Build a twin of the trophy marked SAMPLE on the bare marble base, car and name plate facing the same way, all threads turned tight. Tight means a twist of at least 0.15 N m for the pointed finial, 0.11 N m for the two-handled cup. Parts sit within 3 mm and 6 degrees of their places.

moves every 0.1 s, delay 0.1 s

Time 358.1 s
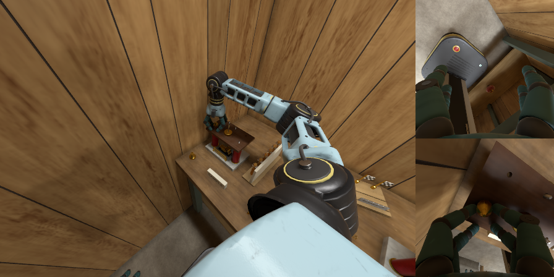C545 R509614380500600500596500471021t518481631i519519631m481517631r481483631e568570333 L436670235521592533504466594112t519566631i519434631m481434631r481566631e468612154 E458545

R499499499500507500500t501517494i500477490m500479491r500520491
R498499499500513500500m500486493
R497499500500524500500r500511495
R495499502500537500500i500477490m500490495
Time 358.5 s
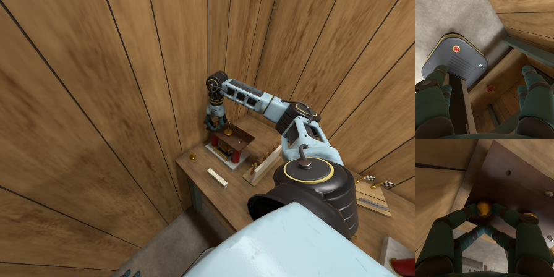C545 R509614380500600500593500464017t519483631i519517631m481505627r481494627e568570333 L436670235521592533504466594112t519566631i519434631m481434631r481566631e468612154 E458545

R494499504500552500500
R493499506501563500500
R494499508501569500500
R496499509500572499500
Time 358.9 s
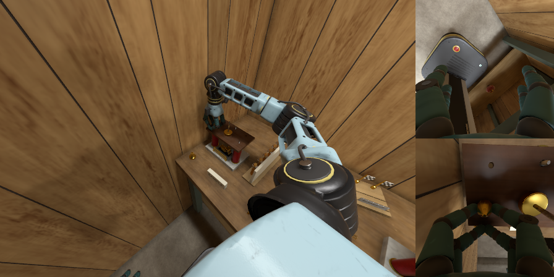C545 R507614381500600500563500422017t519483631i519517631m481506627r481494627e565571334 L436670235521592533504466594112t519566631i519434631m481434631r481566631e468612154 E458545

R499499510500573500500
R501499510500569500500
R502499506500550500500
hold
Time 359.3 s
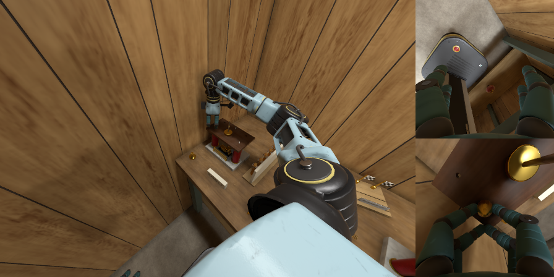C545 R506614385500600500485500401017t519484631i519517631m481506627r481494627e562573335 L436670235521592533504466594112t519566631i519434631m481434631r481566631e469612154 E458545

hold
hold
hold
R500498497501493500500t500512495i501482493m500492496r500508496
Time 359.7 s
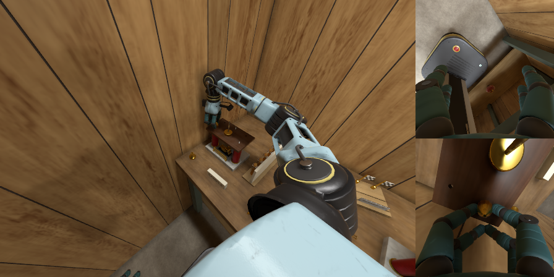C545 R506614386500600500462500407017t519484631i519517631m481506627r481494627e561573335 L436670235521592533504466594112t519566631i519434631m481434631r481566631e469612154 E458545

R499498496501484500500t500504499i500494498m500497499r500503499
R499499493500466500500t500499500i500501500m500501500r500499500
R500499490500450500500t500497500i500503500m500503500r500497500
R501499488500439500500t500495500i500505500m500505500r500495500
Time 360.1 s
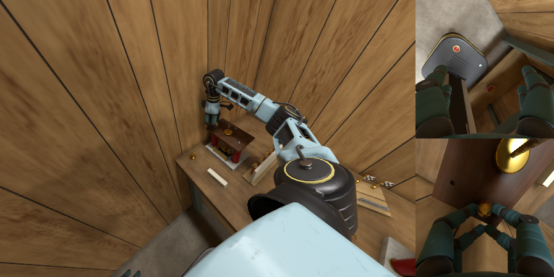C545 R506614385500600500478500403019t519482631i519518631m481507628r481493628e562573335 L436670235521592533504466594112t519566631i519434631m481434631r481566631e468612154 E458545

R502499488500435500500t500493500i500507500m500511502r500489502
R503499488500434500500t500495500i500505500m500512503r500488503
R505499490500434500500t500499500i500501500m500511503r500489503
R507499491500434500500r500493502
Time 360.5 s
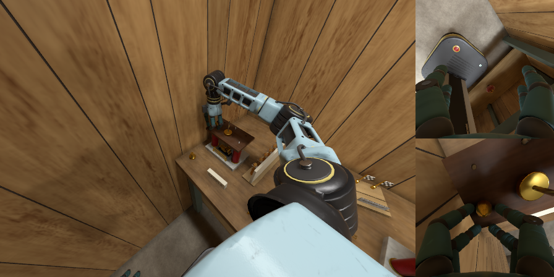C545 R506614382500600500548500412032t519476631i519524631m481516629r481484629e564572334 L436670235521592533504466594112t519566631i519434631m481434631r481566631e468612154 E458545

R509499493500438500500m500504501r500496501
R507499495500455500500
Rm500502500r500498500
hold
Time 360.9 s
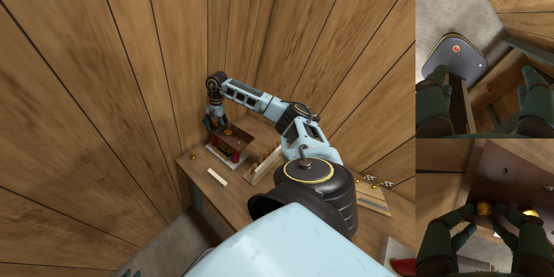C545 R509614380500600500593500464031t519476631i519524631m481522631r481478631e568570333 L436670235521592533504466594112t519566631i519434631m481434631r481566631e468612154 E458545

hold
hold
Rt500506500i500494500m500495500r500506500
R500499499t500503500i500498500m500498500r500502500
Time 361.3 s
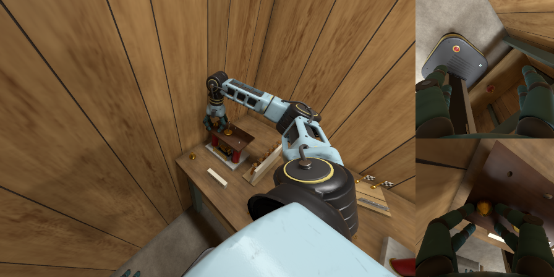C545 R509614380500600500596500471030t519477631i519523631m481523631r481477631e568570333 L436670235521592533504466594112t519566631i519434631m481434631r481566631e468612154 E458545

Rt500506498i500490497m500490497r500510497
R499499499500501500500t500505500i500495500m500496500r500505500
Rt499500500
R499499499500503500500t500499500i500502500m500498501r500502501
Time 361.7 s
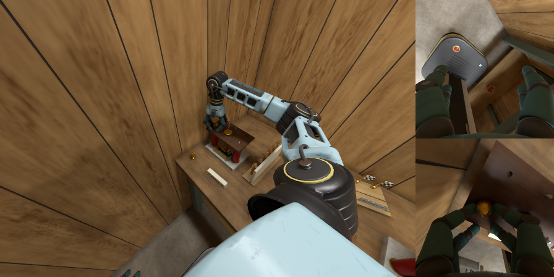C545 R509614380500600500596500470020t519482631i519518631m481517630r481484630e568570333 L436670235521592533504466594112t519566631i519434631m481434631r481566631e468612154 E458545

R499499499500507500500i500502500m500497501r500503501
R498499499500512500500i500501500m500496501
R496499500500524500500t500504499i500493498m500496498r500504498
R495499502500537500500t500510497i500484494m500488494r500512494
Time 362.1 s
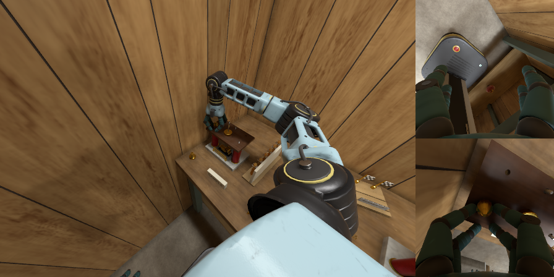C545 R508614380500600500592500462023t519481631i519520631m481514631r481487631e568570333 L436670235521592533504466594112t519566631i519434631m481434631r481566631e468612154 E458545

R493499504500552500500t500515494i500476490m500481490r500520490
R493499506501562500500t500515494
R494499508501569500500r500512494
R496499509501572500500t500514495i500477490
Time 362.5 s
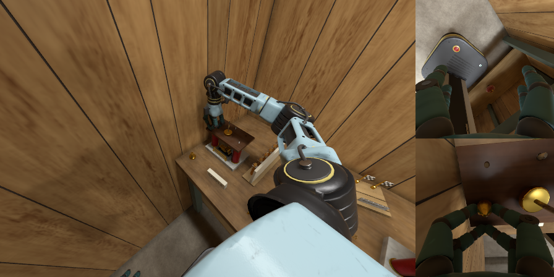C545 R506614382500600500555500417018t519483630i519517630m481506627r481495627e565572334 L436670235521592533504466594112t519566631i519434631m481434631r481566631e468612154 E458545

R498499510500573500500
R500499510500569500500
R501499506500549500500
hold
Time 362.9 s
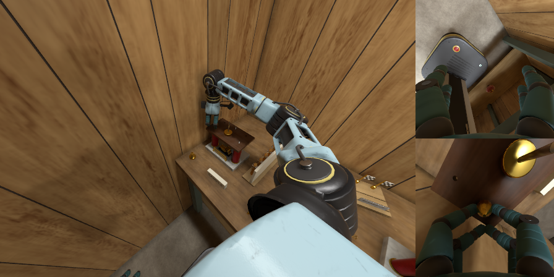C545 R506614385500600500477500403018t519483630i519517630m481506627r481495627e562573335 L436670235521592533504466594112t519566631i519434631m481434631r481566631e468612154 E458545

R500499500500509499500
hold
hold
hold
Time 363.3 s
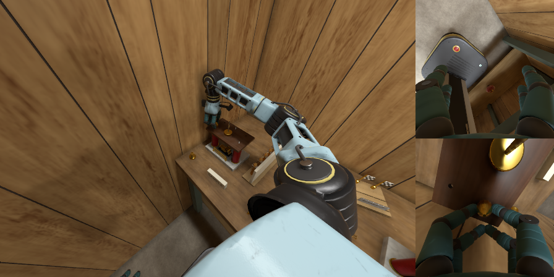C545 R506614386500600500463500407018t519483630i519517630m481506627r481495627e561573335 L436670235521592533504466594112t519566631i519434631m481434631r481566631e468612154 E458545

R500498497501493501500t500507497i500488496m500494497r500506497
R499498496501484501500t500499500i500499500m500501500r500501500
R499498493500467500500t500498500i500502500m500502500r500498500
R499499491500451500500t500496500i500504500m500504500r500496500
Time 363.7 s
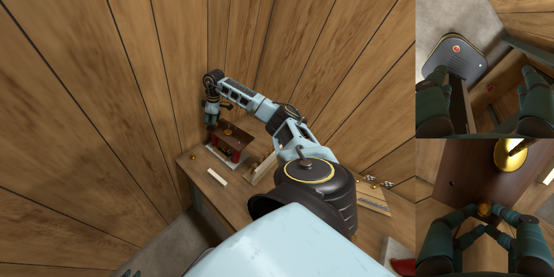C545 R505614386500600500473500404020t519481630i519518631m481508627r481494628e561573335 L436670235521592533504466594112t519566631i519434631m481434631r481566631e468612154 E458545

R501499489500440500500t500495500i500506500m500509501r500489501
R503499489500436500500t500495500m500511502r500487502
R504499488500434500500t500498501i500502500m500511503r500488503
R506499490500434500500r500492502
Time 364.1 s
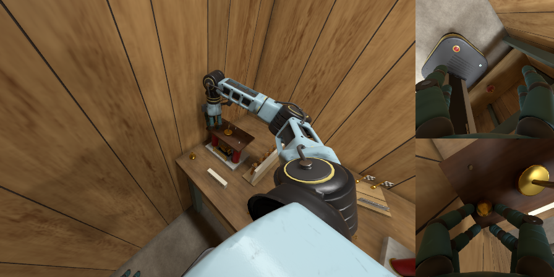C545 R506614383500600500539500408031t519476630i519523631m481516629r481484629e563572334 L436670235521592533504466594112t519566631i519434631m481434631r481566631e468612154 E458545

R507499491500434500500m500505501
R508499493500438500500m500503501r500497501
R507499495500455500500
hold
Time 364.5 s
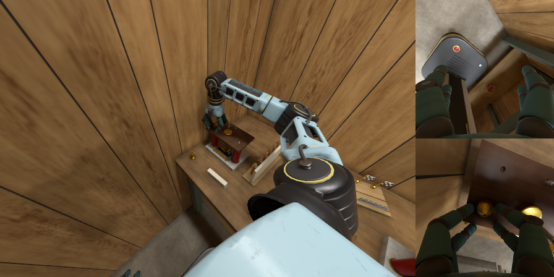C545 R508614380500600500591500459031t519476631i519523631m481523631r481478631e567571333 L436670235521592533504466594112t519566631i519434631m481434631r481566631e468612154 E458545

hold
Rr500499500
hold
hold
Rt500505500i500495500m500495500r500505500
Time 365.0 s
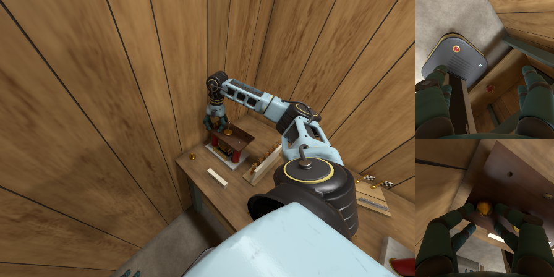C545 R509614380500600500596500471031t519476631i519523631m481523631r481477631e568570333 L436670235521592533504466594112t519566631i519434631m481434631r481566631e468612154 E458545

R500500499r500505500
Rt500505500m500495500r500505500
Rt500505500i500496500m500495500r500505500
Rt500501500i500495500m500495500r500505500
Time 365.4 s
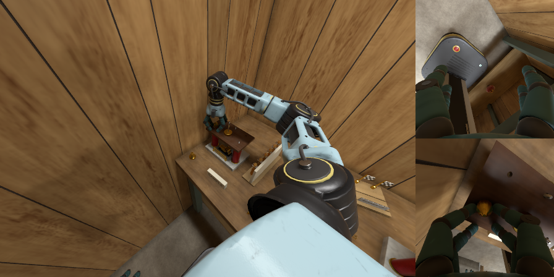C545 R509614380500600500596500471022t519481631i519519631m481518631r481481631e568570333 L436670235521592533504466594112t519566631i519434631m481434631r481566631e468612154 E458545

Ri500501500m500495500r500505500
Ri500501500m500495500r500505500
Rm500495500r500505500
Rt500508497i500488496m500492496r500508496
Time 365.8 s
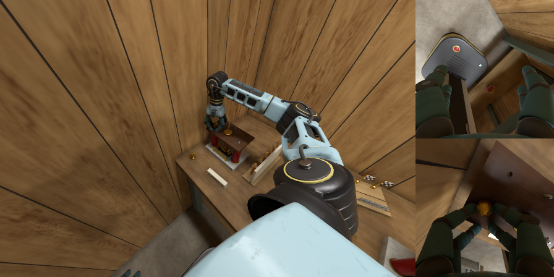C545 R509614380500600500596500471022t519481631i519520631m481513631r481487631e568570333 L436670235521592533504466594112t519566631i519434631m481434631r481566631e468612154 E458545

Rt500515494i500478491m500483491r500517491
Rt500519492i500471487m500478487r500522487
Rm500482490r500518490
Ri500473487
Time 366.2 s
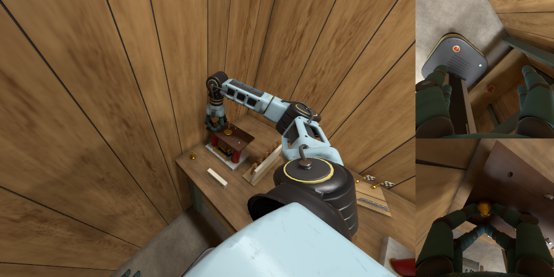C545 R509614380500600500596500471017t519483630i519517631m481505628r481495628e568570333 L436670235521592533504466594112t519566631i519434631m481434631r481566631e468612154 E458545

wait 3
R499498499500506500500
R497498499500514500500
R496498500500526500500
R495499501501535500500
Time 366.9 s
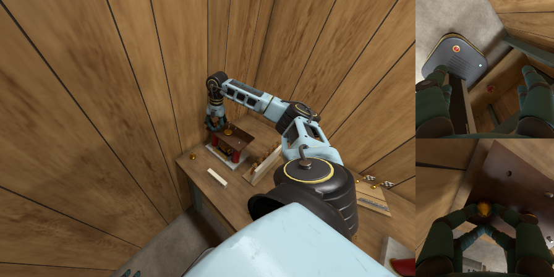C545 R508614380500600500594500465017t519483630i519517631m481505628r481495628e568570333 L436670235521592533504466594112t519566631i519434631m481434631r481566631e468612154 E458545

R494499502501541500500
R494498503500544500500
R495498504500544500500
R496498505500544500500
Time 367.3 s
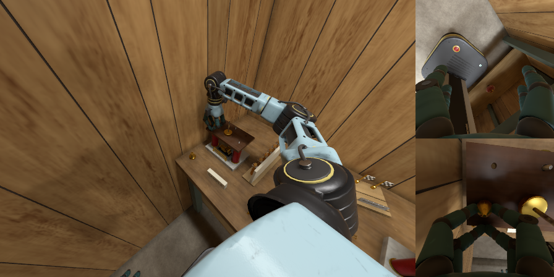C545 R507614381500600500570500429017t519483630i519517631m481505628r481495628e566571334 L436670235521592533504466594112t519566631i519434631m481434631r481566631e468612154 E458545

R497499505501544500500
R497499505501544500500
R498499505500544500500
R499498506500544500500
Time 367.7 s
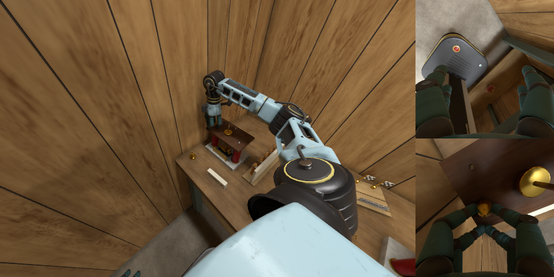C545 R506614383500600500526500404017t519483630i519517631m481505628r481495628e563572334 L436670235521592533504466594112t519566631i519434631m481434631r481566631e468612154 E458545

R500498506500544500500
R501499505500541499500
R501499503500529499500
R501498501500516500500
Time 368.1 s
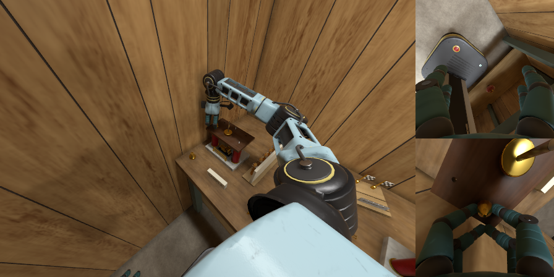C545 R505614385500600500476500403017t519483630i519517631m481505628r481495628e561573335 L436670235520592533504466594112t519566631i519434631m481434631r481566631e468612154 E458545

R500498499501506500500
hold
hold
hold
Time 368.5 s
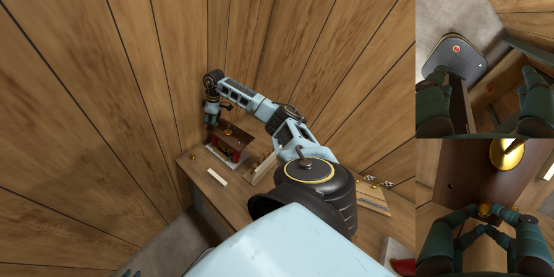C545 R506614386500600500463500407017t519483630i519517631m481505628r481495628e561573335 L436670235520592533504466594112t519566631i519434631m481434631r481566631e468612154 E458545

R499498497500493500500t500509497i500486495m500491496r500509496
R499498496500484500500t500501500i500501500m500501500r500501500
R499498493500466500500t500498500i500502500m500502500r500498500
R499499491500451500500t500496500i500504500m500504500r500496500
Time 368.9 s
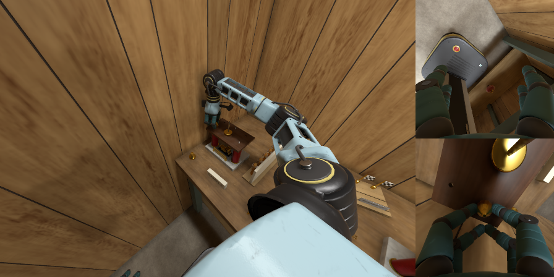C545 R506614386500600500469500405019t519483631i519517631m481506628r481494628e561573335 L436670235521592533504466594112t519566631i519434631m481434631r481566631e468612154 E458545

R500499489500440500500t500493500i500506500m500511501r500489501
R502499488500435500500t500493500i500506500m500513502r500487502
R504499489500434500500t500498500i500502500m500511502r500488502
R506499490500434500500m500507502
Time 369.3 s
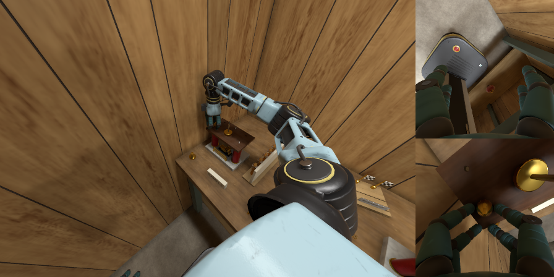C545 R505614383500600500530500405031t519476631i519523631m481515629r481485629e563572334 L436670235521592533504466594112t519566631i519434631m481434631r481566631e468612154 E458545

R507499491500434500500m500505501r500495501
R508499492500437500500
R507499495500455500500
R504499497500476500500
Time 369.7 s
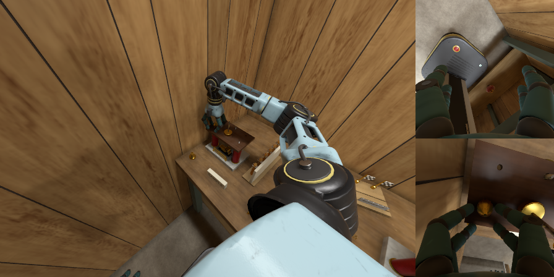C545 R508614380500600500588500452031t519476631i519523631m481523631r481477631e567571333 L436670235521592533504466594112t519566631i519434631m481434631r481566631e468612154 E458545

hold
hold
hold
Rt500505500i500495500m500496500r500504500
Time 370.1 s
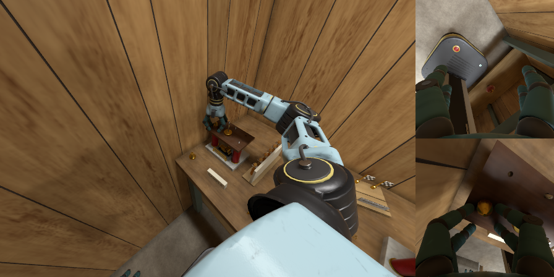C545 R509614380500600500596500471031t519476631i519523631m481523631r481477631e568570333 L436670235521592533504466594112t519566631i519434631m481434631r481566631e468612154 E458545

hold
Rt500505500i500495500m500496500r500504500
Rt500505500i500495500m500496500r500504500
R500499499t500505500i500499500m500496500r500504500
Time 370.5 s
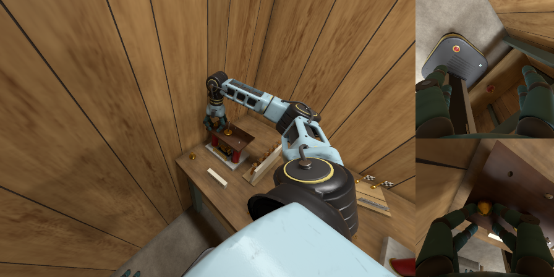C545 R509614380500600500596500471022t519481631i519519631m481520631r481481631e568570333 L436670235521592533504466594112t519566631i519434631m481434631r481566631e468612154 E458545

Rt500499500m500496500r500504500
Rm500496500r500504500
Rm500496500r500504500
Rm500496500r500504500
